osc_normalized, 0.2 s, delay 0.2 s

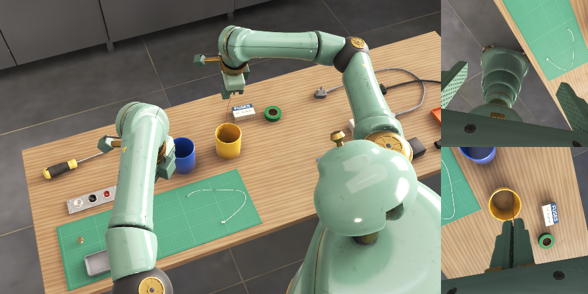R 487 -395 264, 18 -6 -98, 58 -80 15, 2. L 467 4 388, 0 0 -100, 0 -100 0, 110. Camera 114 426 1267, 25 -53 -81, -91 -41 -1

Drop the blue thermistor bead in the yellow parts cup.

[0.001, -0.002, -0.073, 0.001, 0.024, 0.000, 1.00, 0.000, 0.000, 0.000, 0.000, 0.000, 0.000, -1.00]
